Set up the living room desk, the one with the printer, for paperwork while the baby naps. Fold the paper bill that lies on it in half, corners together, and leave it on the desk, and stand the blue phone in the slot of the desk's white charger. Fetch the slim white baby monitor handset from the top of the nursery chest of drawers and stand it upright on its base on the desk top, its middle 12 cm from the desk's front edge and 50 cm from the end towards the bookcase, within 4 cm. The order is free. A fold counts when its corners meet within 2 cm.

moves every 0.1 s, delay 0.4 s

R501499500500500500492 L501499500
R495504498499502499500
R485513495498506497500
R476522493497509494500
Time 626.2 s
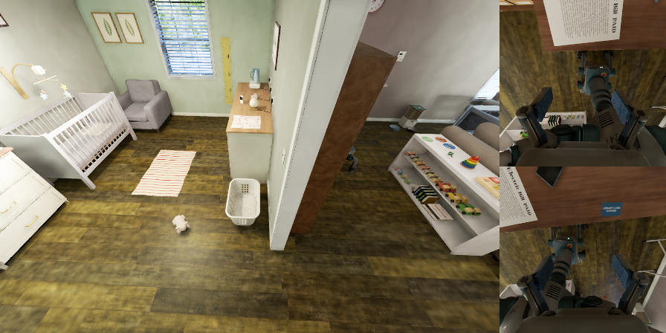C544 R758736851500600500511500599096e807704910 L764740758500600500511500599096e782704682

R470528492497511493500
R467530491496512493500e472509487
R467530490496512493500
R468530490496512494500
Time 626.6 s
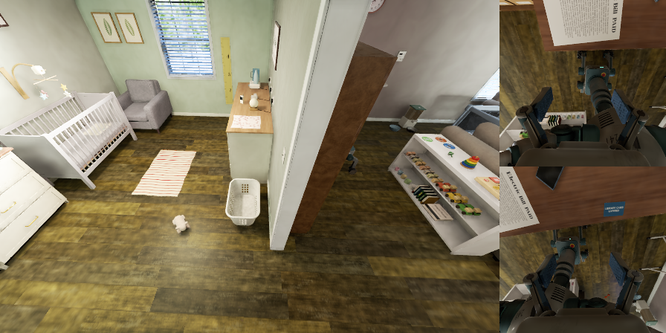C544 R755739850502600498515501599088e804705909 L764740758500600500511500599096e782704682

R468530490496513494500
R467530491496513493500
R467530491496512493500e471518480
R467530490495512494500e472519479
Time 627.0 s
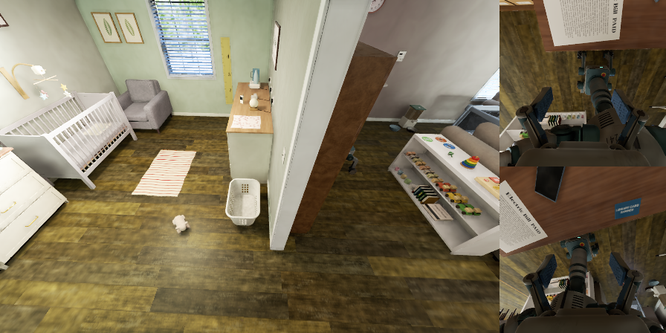C544 R741752846513599492532503595088e792709903 L764741758500600500511500599096e782704682

R467529490495513494500
R467529490496513494500
R467530490496512494500
R470530491496511494500
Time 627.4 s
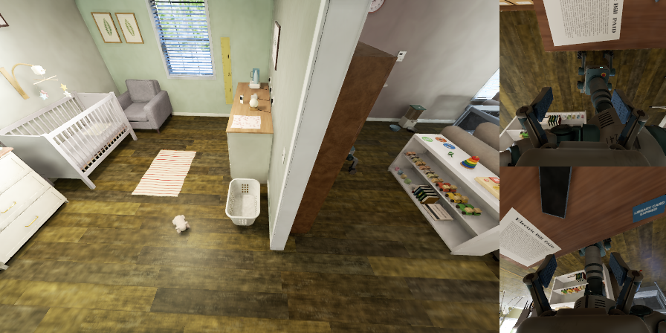C544 R725767841523596482551503586088e780716895 L764741758500600500511500599096e782704682

R474531492497510495500
R480531494498508497500
R488530496498505498500
R495529499
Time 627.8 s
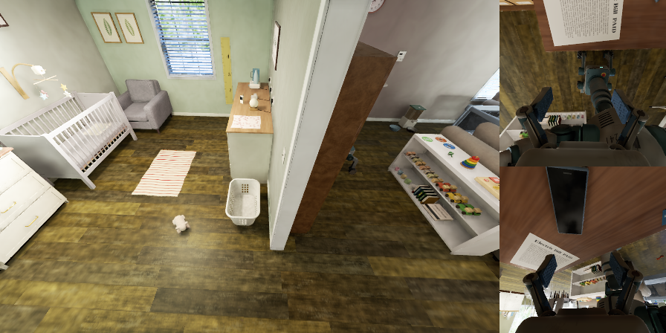C544 R710781836529591472566502575088e769727885 L764741758500600500511500599096e782704682

R499528500
R501521500500501501500e497511496
R502512500
R502505500
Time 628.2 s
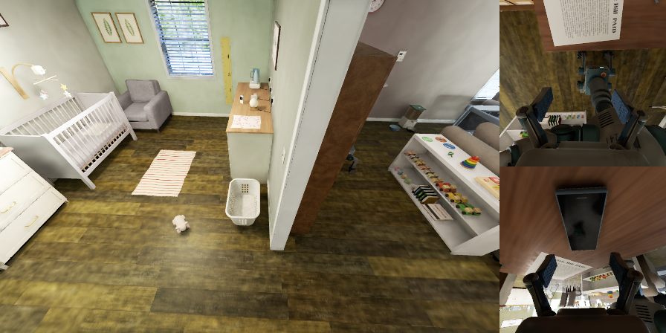C544 R702795834532589466573499568088e762739876 L764741757500600500511500599096e782704682

hold
hold
hold
hold
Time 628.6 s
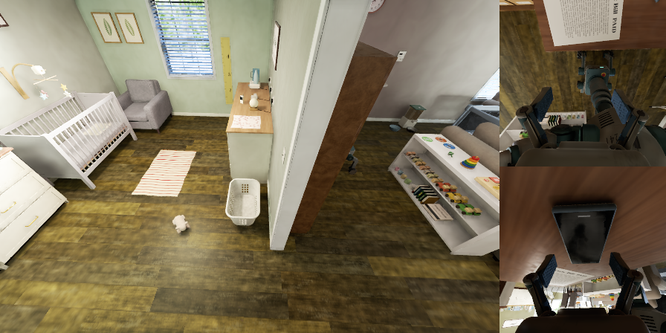C544 R702803834531589466574500567088e761743875 L764741757500600500511500599096e782704682

hold
R502498501
R503497501
R503497501
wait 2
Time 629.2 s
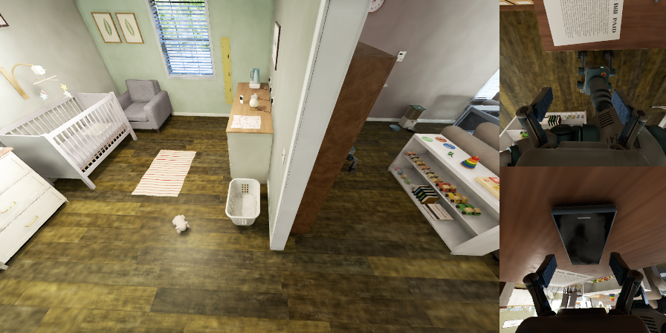C544 R702804834531589466574500567088e761743875 L764741757500600500511500599096e782704682

R503504501
R505510501
R504513501
R502512501
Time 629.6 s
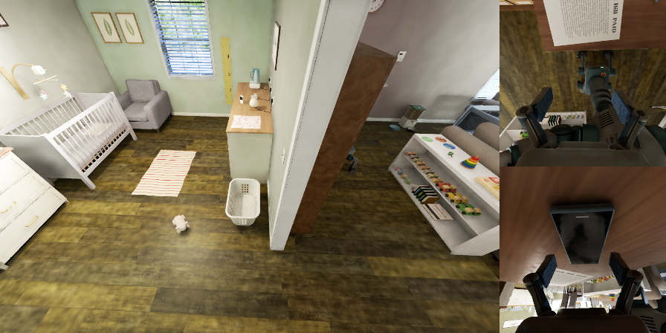C544 R702803834531589466574500567088e761743876 L764741757500600500511500599096e782704682

R502511501
R502509500
R501506500500500500500
R501506500
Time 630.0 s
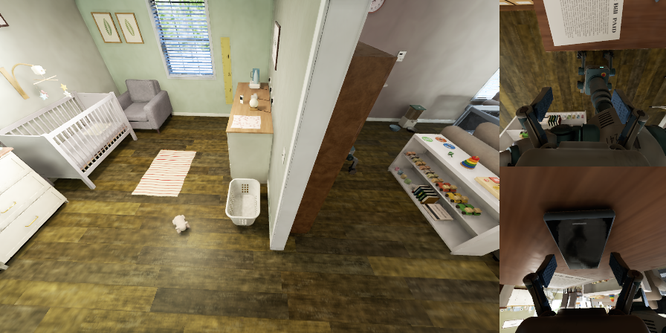C544 R703807834531589466574500567088e762745877 L764741758500600500511500599096e782704682

hold
hold
R501501501500500500497
R501497501
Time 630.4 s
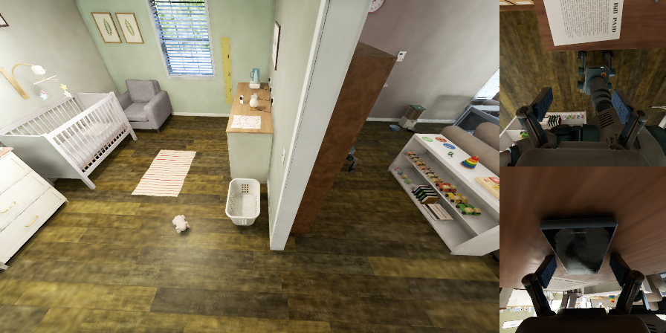C544 R703810835531589466574500567090e761747877 L764740757500600500511500599096e782704682

R502496501
hold
R502497500
L502498500
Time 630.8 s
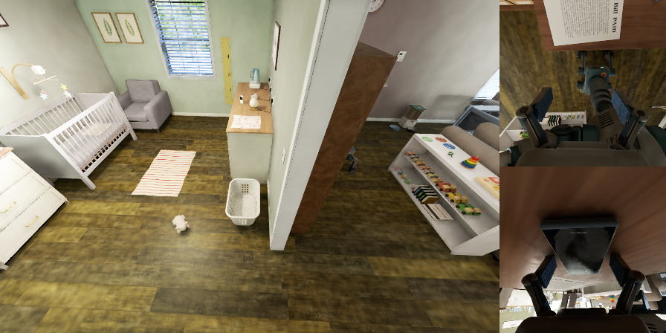C544 R703809835531589466574500567089e761747876 L764741757500600500511500599096e782704682

hold
R502498500500500500460
R502498500500500500460
R502498501500500500460
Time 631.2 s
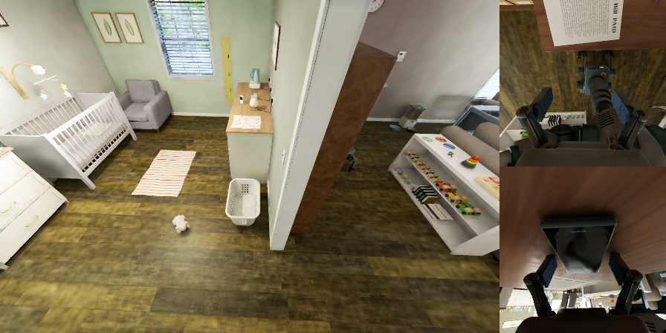C544 R703809835531589466574500567087e761746877 L764741758500600500511500599096e782704682

R502501501500500500490
R502501500500500500490
R502501500500500500490
R502501500500500500490
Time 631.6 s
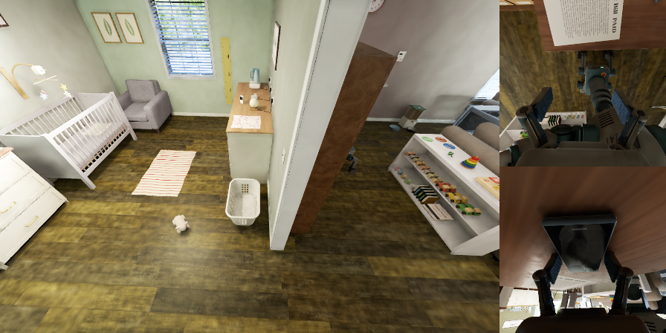C544 R703808835531589466574500567072e761746877 L764740757500600500511500599096e782704682

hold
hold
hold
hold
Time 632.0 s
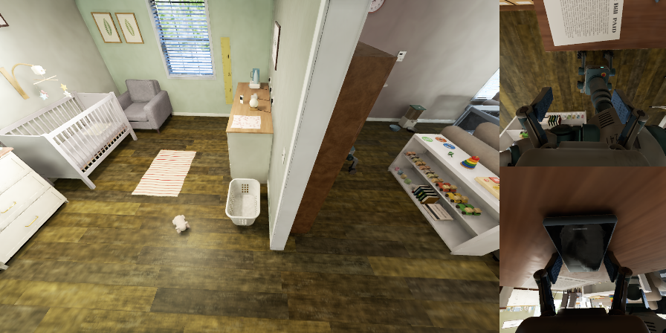C544 R703808835531589466574500567071e761746877 L764741757500600500511500599096e782704682

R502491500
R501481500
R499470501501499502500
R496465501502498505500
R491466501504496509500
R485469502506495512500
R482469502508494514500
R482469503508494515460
